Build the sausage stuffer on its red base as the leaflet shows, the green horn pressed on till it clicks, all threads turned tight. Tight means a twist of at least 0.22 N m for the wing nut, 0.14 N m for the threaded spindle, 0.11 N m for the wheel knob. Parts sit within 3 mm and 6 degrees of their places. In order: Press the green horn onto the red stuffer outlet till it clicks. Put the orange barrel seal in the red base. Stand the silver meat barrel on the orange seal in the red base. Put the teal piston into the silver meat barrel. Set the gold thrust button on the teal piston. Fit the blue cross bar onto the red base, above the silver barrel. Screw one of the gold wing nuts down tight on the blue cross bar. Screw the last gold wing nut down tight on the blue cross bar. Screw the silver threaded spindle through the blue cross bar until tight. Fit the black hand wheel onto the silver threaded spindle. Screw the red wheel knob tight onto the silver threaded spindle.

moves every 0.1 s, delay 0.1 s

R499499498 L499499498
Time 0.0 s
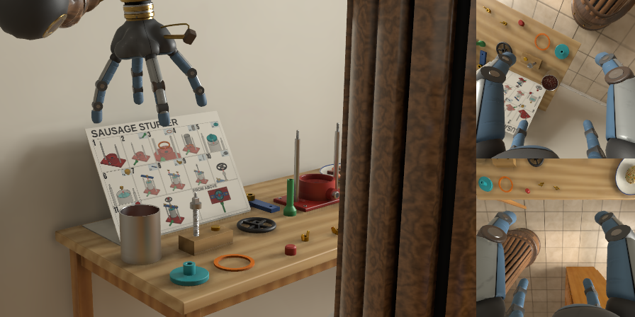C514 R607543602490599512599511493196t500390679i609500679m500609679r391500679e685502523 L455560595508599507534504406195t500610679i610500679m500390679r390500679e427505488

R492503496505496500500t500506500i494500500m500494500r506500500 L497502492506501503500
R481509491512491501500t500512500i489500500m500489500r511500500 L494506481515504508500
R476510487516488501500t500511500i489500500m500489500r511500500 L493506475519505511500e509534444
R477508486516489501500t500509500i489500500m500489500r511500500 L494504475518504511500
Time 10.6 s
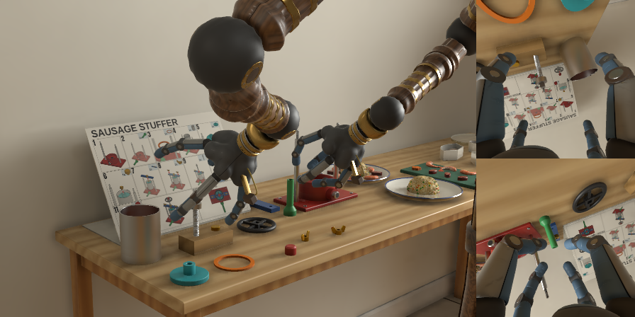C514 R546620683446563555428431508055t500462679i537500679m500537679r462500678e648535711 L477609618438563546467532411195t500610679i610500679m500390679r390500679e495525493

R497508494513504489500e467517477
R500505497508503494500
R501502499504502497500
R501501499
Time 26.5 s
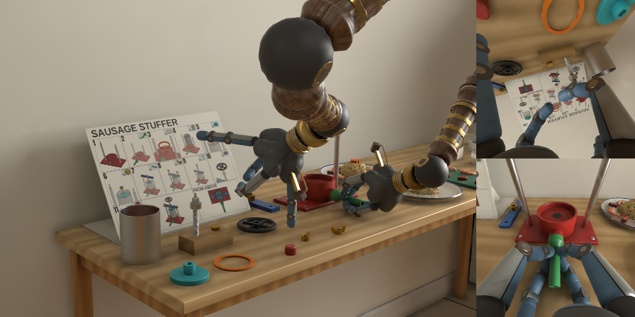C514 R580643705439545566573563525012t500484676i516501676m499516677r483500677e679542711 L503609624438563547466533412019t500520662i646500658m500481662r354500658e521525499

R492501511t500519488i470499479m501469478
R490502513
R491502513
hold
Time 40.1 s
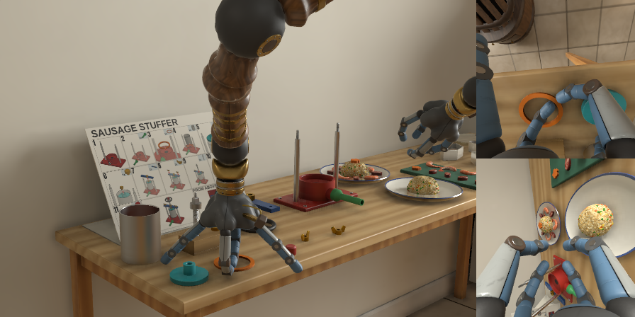C514 R632609735463563568464558427048t500467679i533500679m500534679r466500679e756530691 L496651596500600500482500402008t500514663i646500657m500486663r354500658e504514516

Lt500495500m500505500
Lt500495500m500505500
Lt500499499i499500501m500502498
Lt500498497i494500505m500505495r506500505
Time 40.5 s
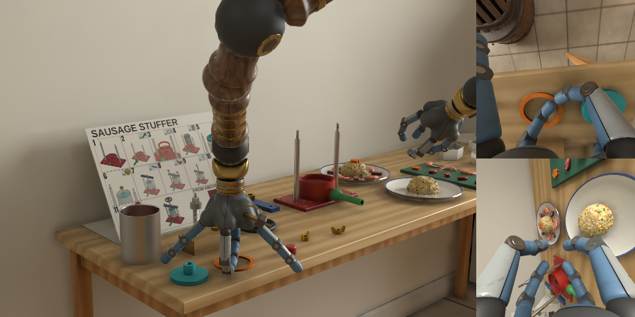C514 R632609735463563568464558427048t500467679i533500679m500534679r466500679e756530691 L496650596500600500482500402002t500510664i646500658m500488664r354500658e504514515

L501501500i492500506r507500506
Lt500496498i492500506m500506496r508500506
Lt500496498i492500506r508500506
Li492500506r508500506
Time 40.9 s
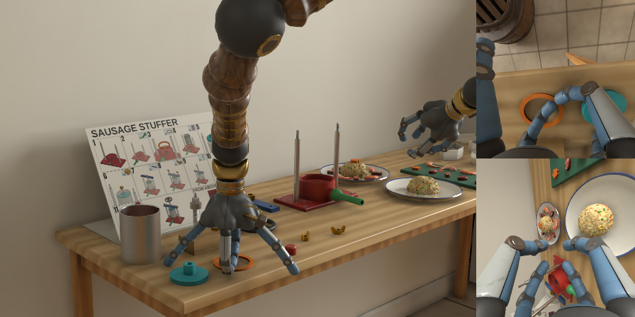C514 R632609735463563568464558427048t500467679i533500679m500534679r466500679e756530691 L496651596500600500482500402002t500511663i637500664m500488663r362500664e504514516

Li492500505r508500505
Li492500505m500507496r508500505
L502498499i493500504r508500505
L502492499i499500501
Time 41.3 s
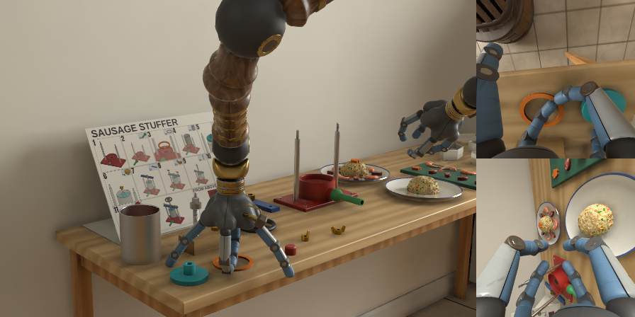C514 R632609735463563568464558427048t500467679i533500679m500534679r466500679e756530691 L496650596499600500482500402002t500510663i627500671m500488664r367500667e505514515

L501483499i503500499r503500502
L500471499i505500497m500507495r499500500
L501459500t500496497i502500499m500508494
L504450503500499499500i499500500m500509493r501500500
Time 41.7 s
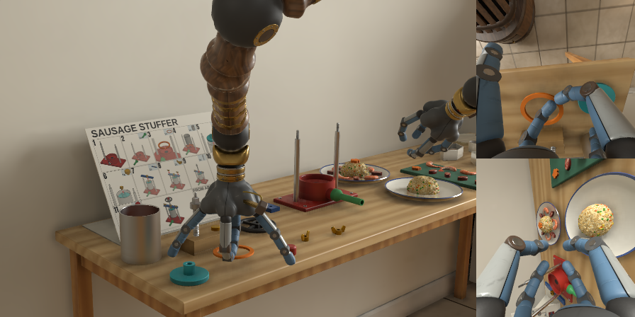C514 R632609735463563568464558427048t500467679i533500679m500534679r466500679e756530691 L497638596500600500482500402002t500510663i631500669m500489664r369500669e503507511

L510450511500497499500t500495496i497500502r503500502
L521461523500495500500t500494496i496500502m500510492r504500502e491488509
L530474534499493500500i495500503m500511491r505500503
L535486542499492499500t500493495i495500503m500512490r505500503
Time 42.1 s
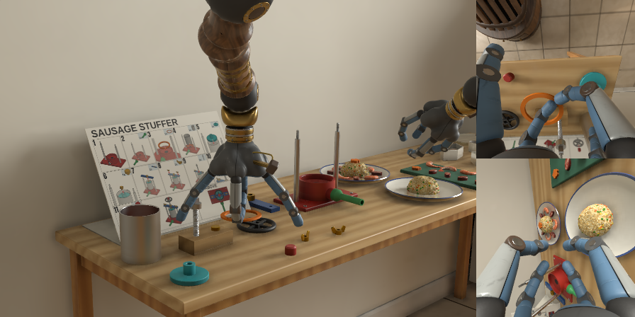C514 R632609735463563568464558427048t500467679i533500679m500534679r466500679e756530691 L505621605500600500490500401002t500510663i627500671m500488664r373500671e499501513

R501500500 L538495545500491499500i495500503m500513490r506500503
L540498546500490500500t500492494i494500503m500514489r506500503
L541499546500490500500i494500503r506500503e501529544
L541499546500490500500e503528547
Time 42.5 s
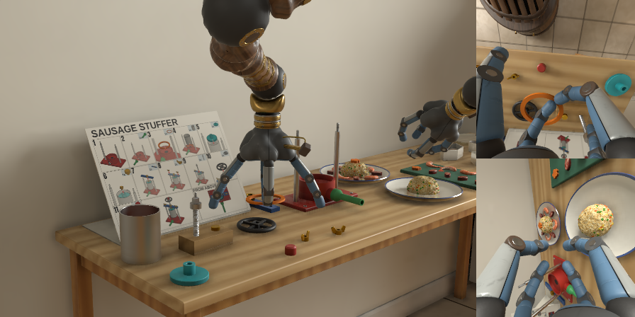C514 R632609735463563568464558427048t500467679i533500679m500534679r466500679e756530691 L522620625501600499505499400002t500510663i620500675m500488664r380500675e499513530

L541499547500490500500i496500502r504500502e506528548
L541499547500490500500e510528549
L541500546500490500500e513526550
L540500546500490500500e515524551
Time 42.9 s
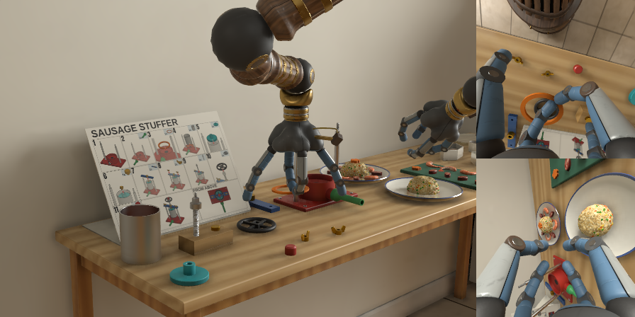C514 R632609736463563568464558427048t500467679i533500679m500534679r466500679e756530691 L540620646501600498520498402002t500510663i617500677m500488664r383500677e504525552

L540500546501490500500e518523551
L540499546501490500500e520521551
L540499546500490500500e523518552
L540499546501491500500e525515552
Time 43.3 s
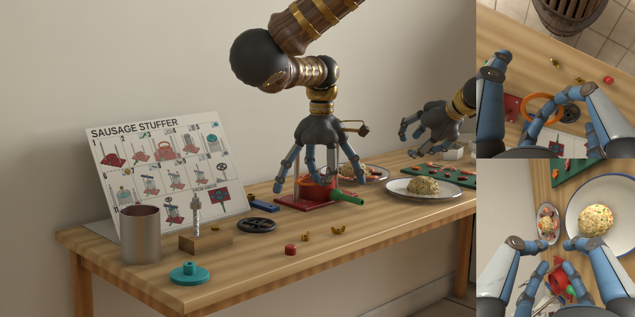C514 R632610736463563568464558427048t500467679i533500679m500534679r466500679e756530691 L558620666502600497536497407002t500510663i616500677m500488664r384500677e513534575

L540499546501491500500e527511551
L539499546501490500500e529508551
L535500548501490500500e529504551
L527502551501490500500e529499551
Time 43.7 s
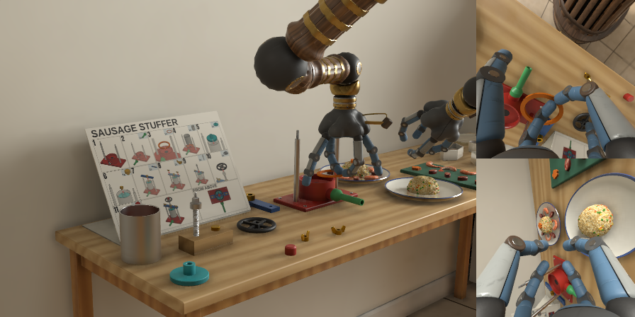C514 R632610736463563568464558427048t500467679i533500679m500534679r466500679e756530691 L575620687502600497549496413002t500510663i616500677m500488664r384500677e525538598

L514504553501489500500e528494548
L496506554502490500500e524489544
L480508550502492500500e519486537
L471508542502493500500e514485530
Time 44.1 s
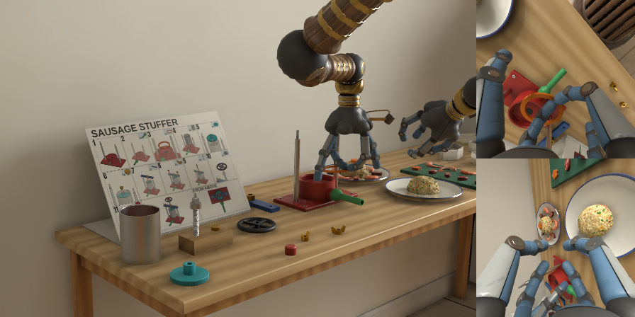C514 R632610736463563568464558427048t500467679i533500679m500534679r466500679e756530691 L576623710502600496562495422002t500510663i616500677m500488664r384500677e537533617

L472506531502495500500
L479503520502497501500
L486500511t500493495i499500500m500515488r501500500
L492499505
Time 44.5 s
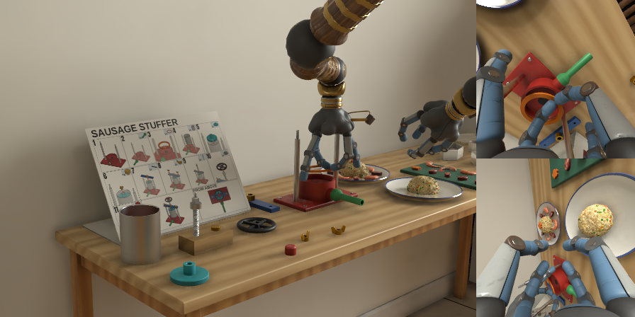C514 R632610736463563568464558427048t500467679i533500679m500534679r466500679e756530691 L568626721502600496566495425002t500510663i616500677m500488664r384500677e541530625

L495499502
hold
L498499500501499500500
L499499499
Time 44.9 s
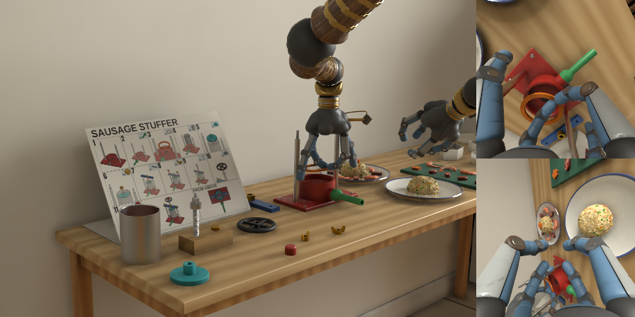C514 R632610736463563568464558427048t500467679i533500679m500534679r466500679e756530691 L566626722502600497567496425002t500510663i615500677m500488664r385500677e541529625

hold
hold
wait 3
L499499498
hold
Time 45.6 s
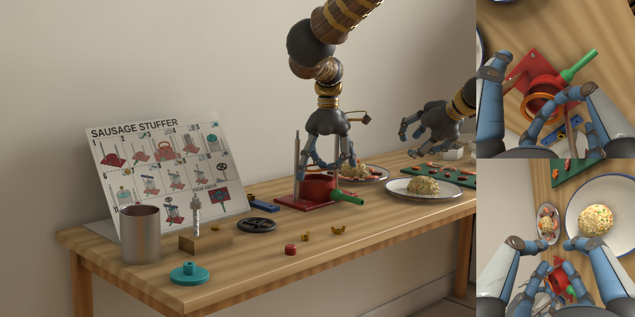C514 R632610736463563568464558427048t500467679i533500679m500534679r466500679e756530691 L566626722502600497567497426002t500510663i615500677m500488664r385500677e541529625

hold
hold
L500506497496502499500
L501512495493504497500
L502513496494503497500
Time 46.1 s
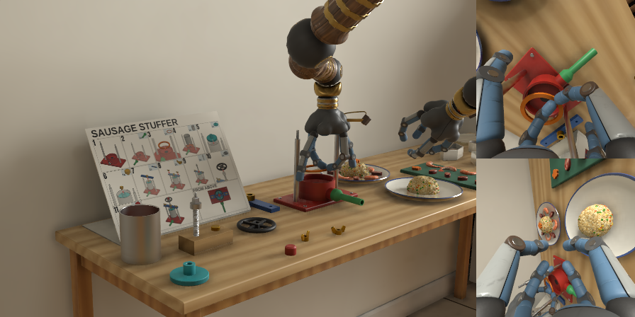C514 R632609736463563568464558427048t500467679i533500679m500534679r466500679e756530691 L566628721503600493565493424002t500510663i615500677m500488664r385500677e544529628

L500511498
L499509499499501500500
L499507499
L498504500
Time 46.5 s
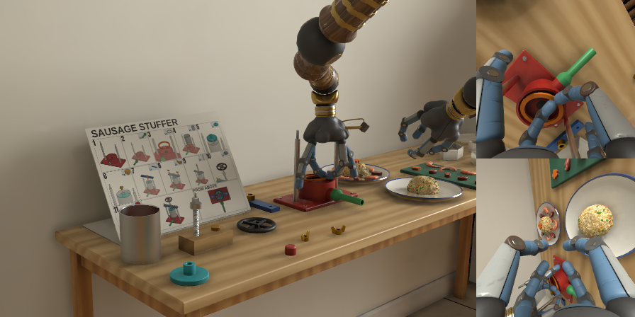C514 R632610736463563568464558427048t500467679i533500679m500534679r466500679e756530691 L566633720505599488563488423002t500510663i615500677m500488664r385500677e548529631

L498501501
L498500501
L499499500
hold
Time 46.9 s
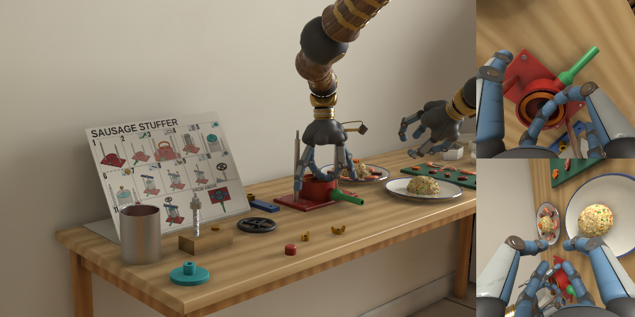C514 R632610736463563568464558427048t500467679i533500679m500534679r466500679e756530691 L566634721505599488563488423001t500510663i615500677m500489663r385500677e549528631

hold
Lt500497498m500507494
Lt500500499m500501500
Lt500501500m500499500
Lt500502500m500498500
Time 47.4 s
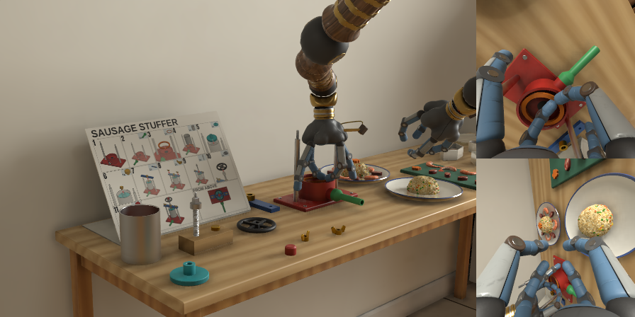C514 R632610736463563568464558427048t500467679i533500679m500534679r466500679e756530691 L565634721505599489563488423001t500511663i615500677m500490664r385500677e549528631

Lt500503500m500497500
Lt500504500m500496500
Lt500507500i513500494m500493500r487500494
Lt500506500i517500491r483500491
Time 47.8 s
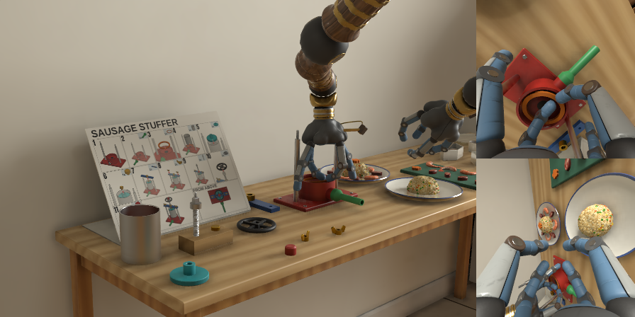C514 R632610736463563568464558427048t500467679i533500679m500534679r466500679e756530691 L565634721505599489563488423010t500515663i618500676m500485663r382500676e549528631

Lt500504500i517500490r483500490
Lt500501500i516500489m500498500r484500489
L501496498501500500500i514500490r486500490
L503491495503500501500i511500492r489500492
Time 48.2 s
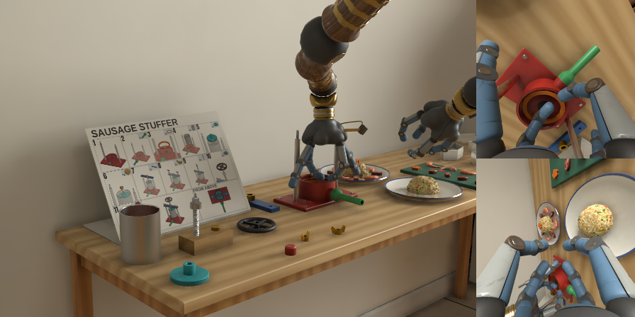C514 R632610736463563568464558427048t500467679i533500679m500534679r466500679e756530691 L566634721505599489563488423018t500519663i640500663m500481663r361500663e548529631

L504489492505500503500i506500495r494500495
L506490491507500503500e482506482
L506493491506500502500i501500499r499500499
L504495494504500502500i502500498r497500497
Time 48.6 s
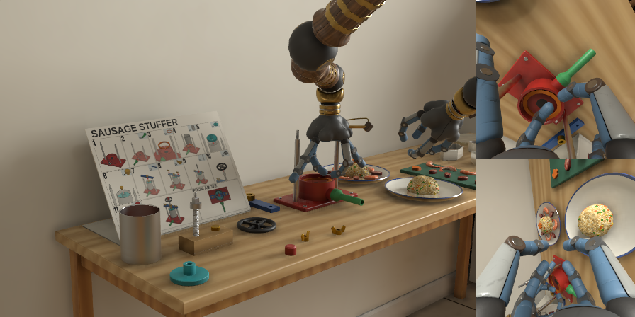C514 R632609735463563568464558427048t500467679i533500679m500534679r466500679e756530691 L568630719501600498563498423018t500519663i644500660m500481663r357500660e540531622

hold
L501498498501500500500
Li503500497
hold
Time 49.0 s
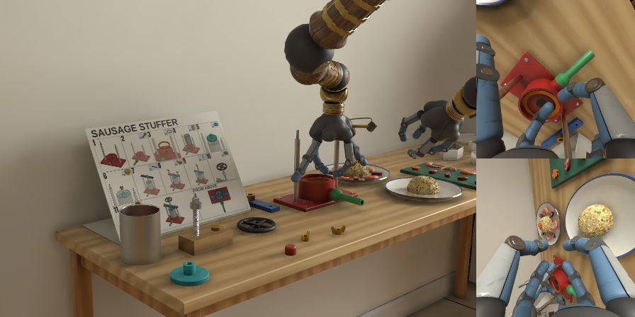C514 R632610736463563568464558427048t500467679i533500679m500534679r466500679e756530691 L568629718500600500563500423018t500519663i644500660m500481663r356500660e539532621

hold
L500505498
L500511499
L500513499
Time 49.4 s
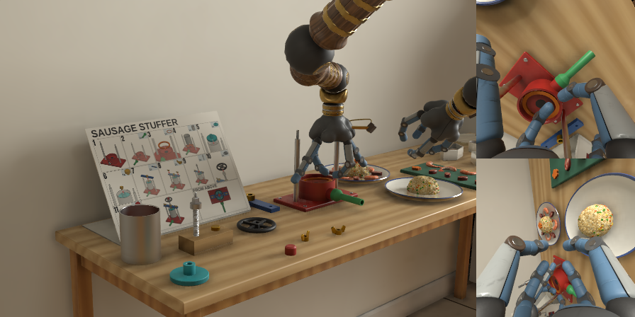C514 R632610736463563568464558427048t500467679i533500679m500534679r466500679e756530691 L568632718500600500563500423018t500519663i643500660m500481663r356500660e541533621

L500513498
L501513498
L501512498
L501509497
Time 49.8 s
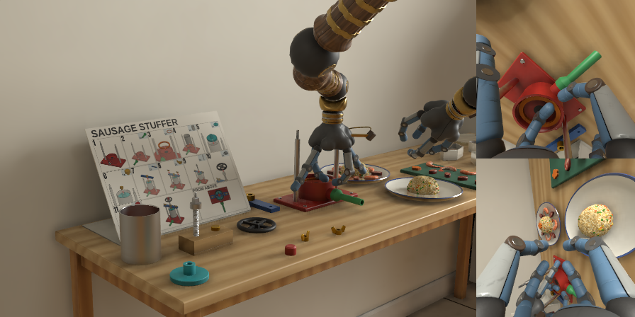C514 R632609736463563568464558427048t500467679i533500679m500534679r466500679e756530691 L568637718500600500563500423017t500519663i643500660m499482661r356500660e543534622

hold
Lm501498503
hold
L500500497m501497504
L500490498
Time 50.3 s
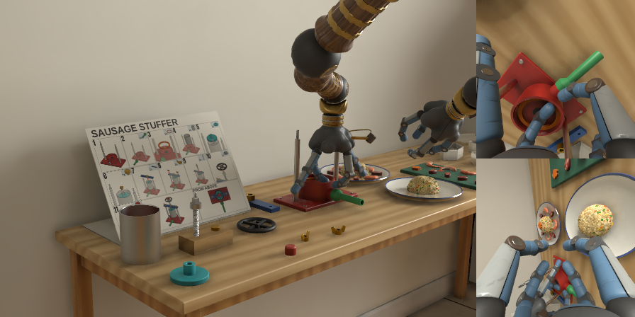C514 R632610736463563568464558427048t500467679i533500679m500534679r466500679e756530691 L568637718500600500563500423017t500519663i643500660m500482661r356500660e543535621

L501478498m501497505e491492501
L500469499m500500501e488489501
L500467498m500501499e489490501
L499474498
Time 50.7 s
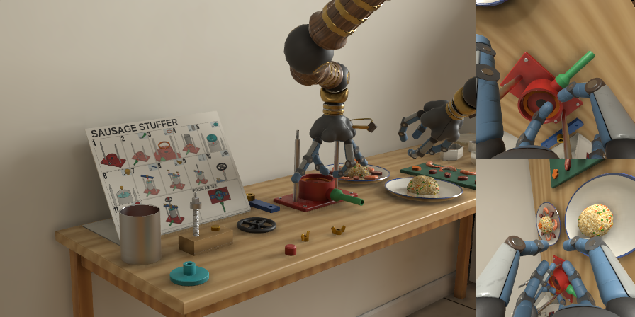C514 R632610736463563568464558427048t500467679i533500679m500534679r466500679e756530691 L568626718500600500563500423019t500519663i643500660m500480665r356500660e538532620

L500483499m500501498
L500490499
L500494499
hold
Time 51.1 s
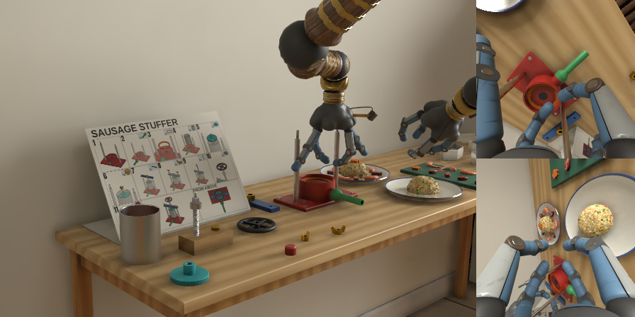C514 R632610736463563568464558427048t500467679i533500679m500534679r466500679e756530691 L568621718500600500563500423018t500519663i643500660m500481663r356500660e536530620

hold
L500499498
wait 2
Lm500499501
Lt500511508i499500501m500489508r501500501
Lt500538518i487500509m500464517r513500509
Lt500568519i474500516m500430519r526500516
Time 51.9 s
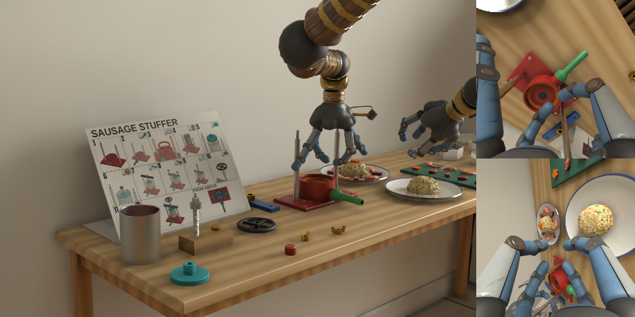C514 R632610736463563568464558427048t500467679i533500679m500534679r466500679e756530691 L568621718500600500563500423029t500525668i642500661m500476667r358500661e536530620

Lt500569508i470500516m500424509r530500516
Lt500554497m500443498r522500510
Lt500528495m500471494
hold
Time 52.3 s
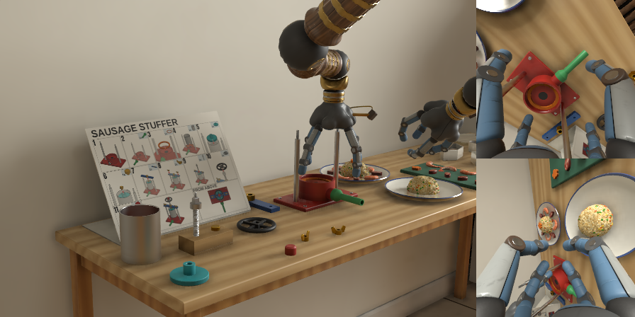C514 R632610736463563568464558427048t500467679i533500679m500534679r466500679e756530691 L568621718500600500563500423186t500603680i612500678m500397681r388500678e536530620

hold
L493488492505500503500t500493500i496500501m500502500r504500501
L485477484511501506500t500487500i491500500m500509500r509500500
L479470478516502507500i488500500m500512500r512500500e467505455
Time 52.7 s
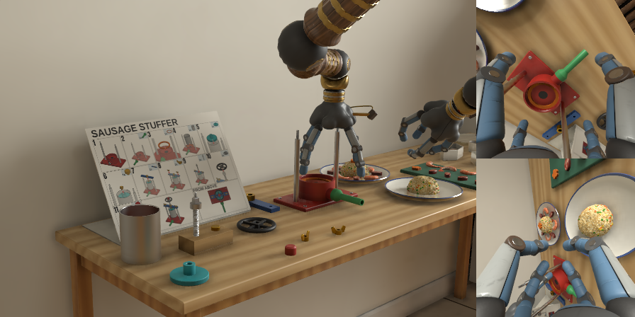C514 R632610736463563568464558426048t500467679i533500679m500534679r466500679e756530691 L566618716497600505563506423193t500606679i609500679m500393679r392500679e530532613

L477466476517502508500t500492500i489500500m500511500r511500500e464498453
L476463475518502509500t500495500i489500500m500511500r511500500e465495452
L475463475519502510500t500495500i489500500m500511500r512500500e470497448
L474462473519502511500t500495500i489500500m500511500r511500500e476499443
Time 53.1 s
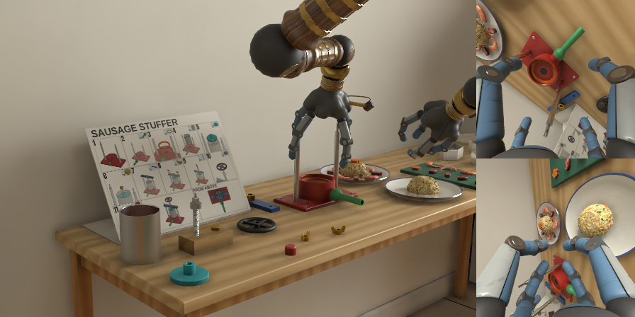C514 R632610735463563568464558427048t500467679i533500679m500534679r466500679e756530691 L555603707485594532558535426167t500594679i594500679m500408679r407500679e515531590

L472459471520502511500t500494500i489500500m500511500r511500500e479498439
L469459469520502512500t500493500i489500500m500511500r512500500e482496437
L465462467518502513500t500492500i489500500m500511500r512500500e485492437
L462467465515502513500t500492500i488500500m500511500r512500500e488488439
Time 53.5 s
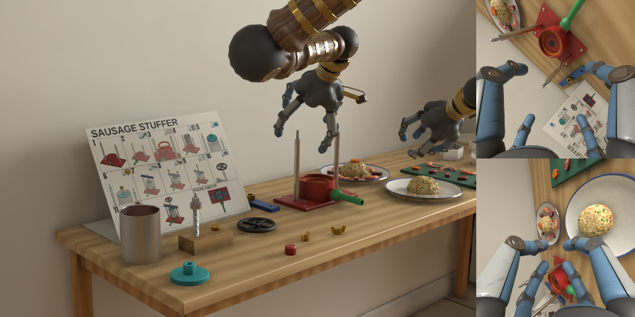C514 R632610736463563568464558427048t500467679i533500679m500534679r466500679e757530691 L542585696472576559547564440145t500586679i580500679m500421679r421500679e507529562

L458474462509501514500t500492500i488500500m500511500r511500500e488483444
L456481460504500514500t500491500i495500500m500505500r505500500e489478451
L454489460499499513500t500491500i495500500m500505500r504500500e488473459
L453496460495499512500t500491500i496500500e488470466
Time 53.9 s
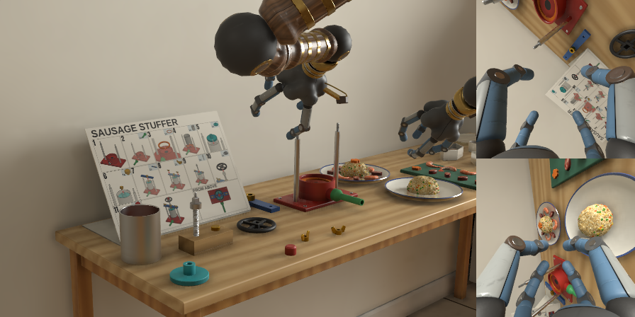C514 R632609735463563568464558427048t500467679i533500679m500534679r466500679e756530691 L523574680459561568532579448124t500576679i569500679m500431679r432500679e501520539

L453500460492499510500t500500499i498500500m500502500e488467470
L453503459490498507500t500497499i492500499m500508499r508500499e489466473
L454509459488499504500t500498500i499500500m500501500r501500500e489462476
L454513461487500500500t500495500e489458480
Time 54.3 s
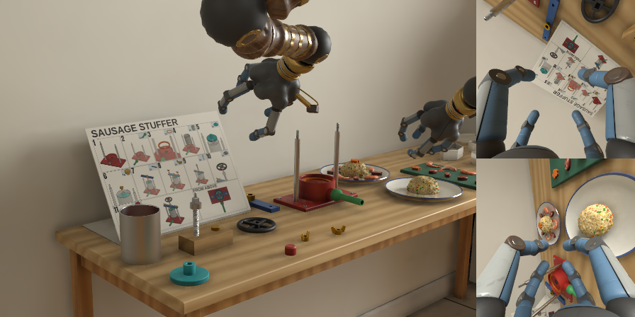C514 R632610735463563568464558427048t500467679i533500679m500534679r466500679e756530691 L502575662450563559522575438114t500571679i564500679m500436679r436500679e496505526

L455517462486500495500t500498500i499500500m500501500r501500500e488453486
L456521463485501492500t500497500i501500500m500498500r498500500e487450494
L457525464483502488500i501500500r499500500
L459527465483502486500
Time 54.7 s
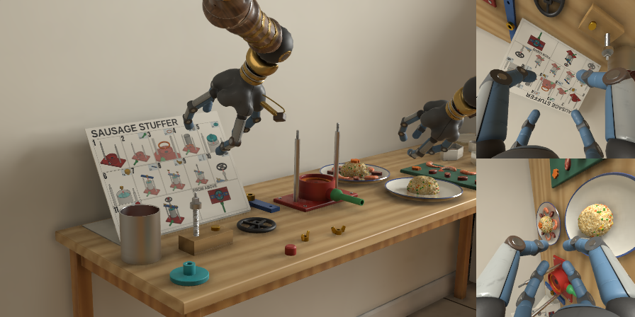C514 R632609735463563568464558427048t500467679i533500679m500534679r466500679e756530691 L482584645457578545526559423111t500567679i564500679m500436679r436500679e491484522

L461524468485501486500
L463522470486501487500
L464522471486501487500e493483522
L465523471486501487500e496503518
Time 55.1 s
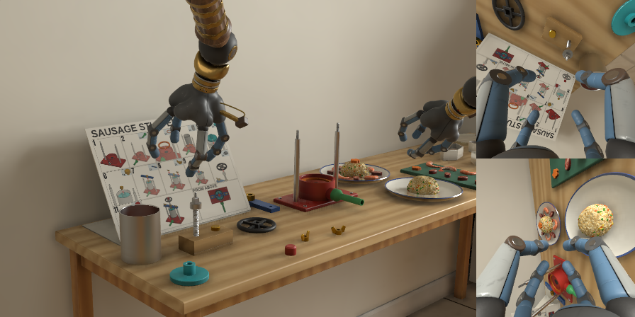C514 R632609735463563568464558427048t500467679i533500679m500534679r466500679e756530691 L464596631474593526533534412111t500565679i565500679m500434679r435500679e487469529

L467523471486501487500e496509521
L467522472487502488500
L472520476489502489500
L481514483492501492500
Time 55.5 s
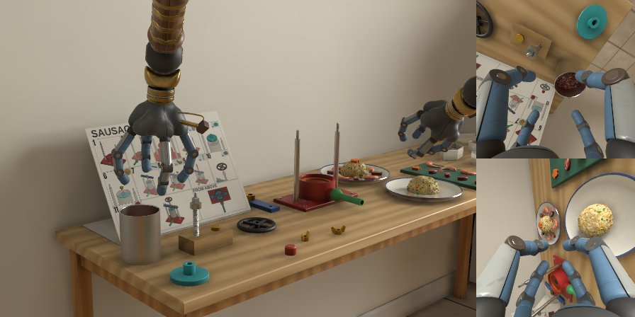C514 R632609735463563568464558427048t500467679i533500679m500534679r466500679e756530691 L449607619493599507535509407111t500565679i565500679m500434679r435500679e487475537

L490508490495500496500
L496504494497500498500
L499501497
L500500498
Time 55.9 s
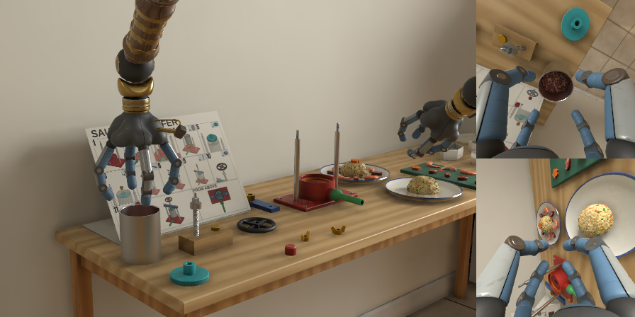C514 R632609735463563568464558427048t500467679i533500679m500534679r466500679e757530691 L445610614500600501535501406111t500565679i565500679m500434679r435500679e487479540

hold
L501499499499500500500
hold
L501499500
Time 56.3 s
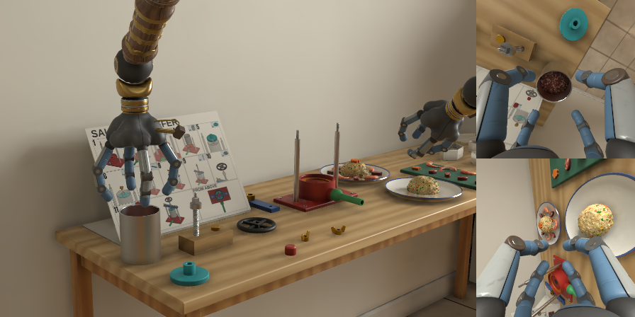C514 R632609735463563568464558427048t500467679i533500679m500534679r466500679e757530691 L445611614500600500535500406111t500565679i565500679m500434679r435500679e487479540

hold
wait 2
L502499500
L503499501
hold
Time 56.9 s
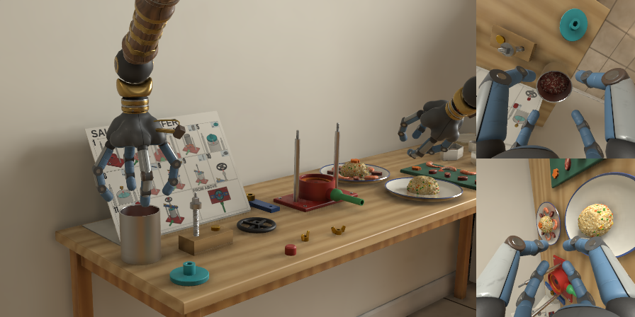C514 R632609735463563568464558427048t500467679i533500679m500534679r466500679e757530691 L445611614500600500535500406111t500565679i565500679m500434679r435500679e487479540

hold
hold
L500509500e501507506
L500520500e502514509
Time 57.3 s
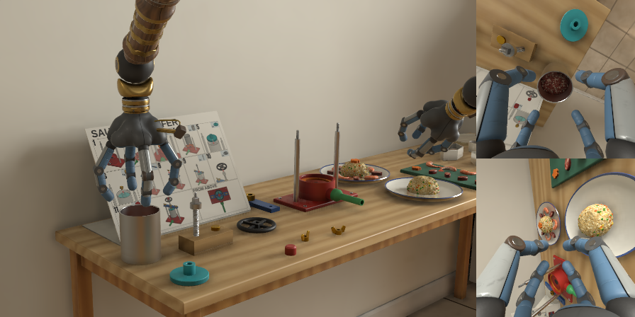C514 R632609735463563568464558427048t500467679i533500679m500534679r466500679e756530691 L445612614500600500535500406111t500565679i565500679m500434679r435500679e487480541

L502525500
L501523500e505524505
L501521500501501501500e506528501
L501519499e506524501
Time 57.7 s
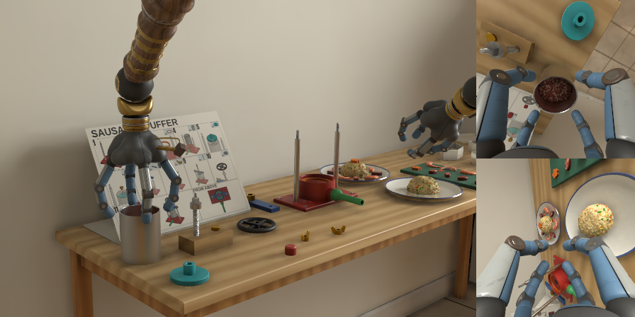C514 R632609735463563568464558427048t500467679i533500679m500534679r466500679e756530691 L445623615500600500534500406111t500565679i565500679m500434679r435500679e489490543

L501514499
L501509500
L501506500
L501503500
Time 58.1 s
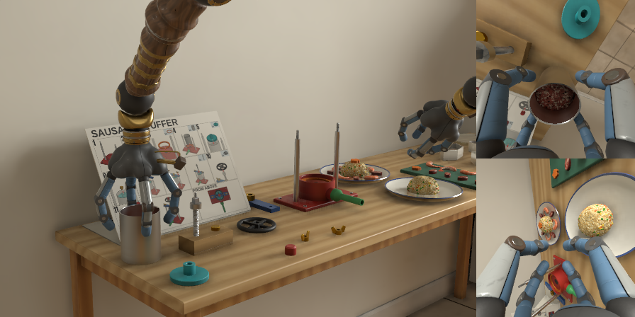C514 R632609735463563568464558427048t500467679i533500679m500534679r466500679e756530691 L445628615500600501534501406111t500565679i565500679m500434679r435500679e490495543

hold
hold
hold
L502499499500499500500t500495500i495500500m500505500r505500500
hold
